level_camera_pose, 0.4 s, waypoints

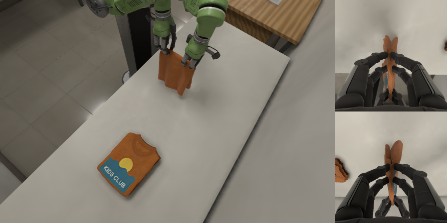R 37 558 526, 14 98 -11, 59 0 81, 2, tips 18 -7 146, 18 12 146, -18 9 147, -18 -10 147. L 144 559 447, -4 100 3, -60 0 -80, 2, tips 19 4 147, 18 -14 146, -18 -11 147, -18 7 146. Base. Camera 1622, 7 93 36, 100 -8 0
R509640382514598489559500581002t500500500i500500500m500500500r500500500 L536640362496600503440500420002t500500500i500500500m500500500r500500500 B500500500

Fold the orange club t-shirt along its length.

R507640384506600496559500581000t500526484i500464477m500461473r500538475 L533640364496600503440500420000t500473483i500539476m500540474r500462474
